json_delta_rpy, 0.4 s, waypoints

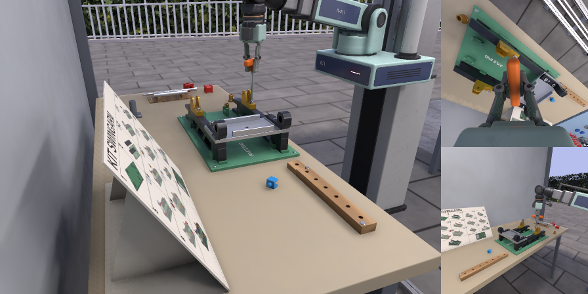R 567 127 1013, 1 1 -100, -62 79 0, 16. Base. Camera 1015 1127 1237, -28 -86 -43, -95 33 -3

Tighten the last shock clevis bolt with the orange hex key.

{"arm": {"position": {"x": -0.1, "y": 0.4, "z": 0.8}, "rotation": {"roll": 0.0, "pitch": 0.0, "yaw": 47.7}, "grip": 0.00}, "base": {"forward": 0.0, "left": 0.4, "turn_left": 0.0}}
